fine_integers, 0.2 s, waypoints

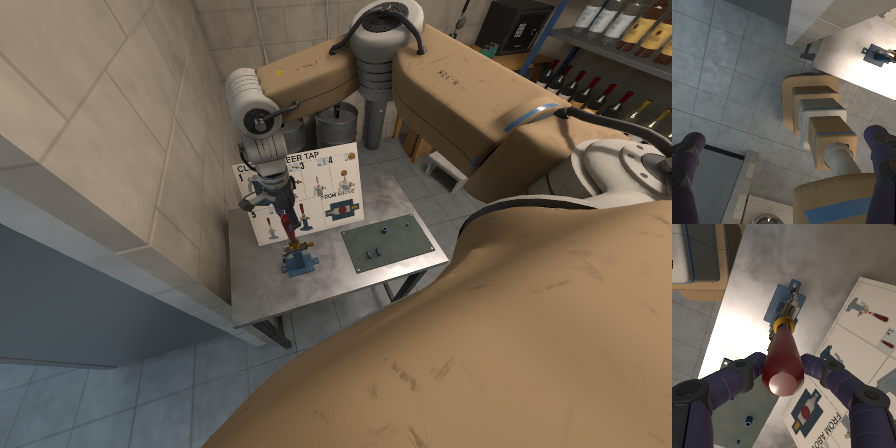R 414 -174 262, -1 0 -100, 100 -2 -1, 22, tips 0 -20 145, 0 19 146. L 372 222 614, 0 0 -100, 0 -100 0, 126, tips 0 75 146, 0 -74 147. Base. Head -40 54. Camera 70 -47 735, 44 -38 -81, -65 -76 0
41409,-17379,26190,-22360,-21956,17,2247,0,-2041,14485,0,1867,14563,37229,22233,61368,31414,1,-29,12610,0,7455,14602,0,-7405,14655,0,0,0,-7018,9479

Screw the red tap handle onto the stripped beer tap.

41458,-17366,26100,-22274,-22068,-29,1303,0,-2140,14488,0,1878,14672,37251,22214,61376,31409,2,-19,12610,0,7455,14602,0,-7405,14655,-16,-19,-2,-7013,9478
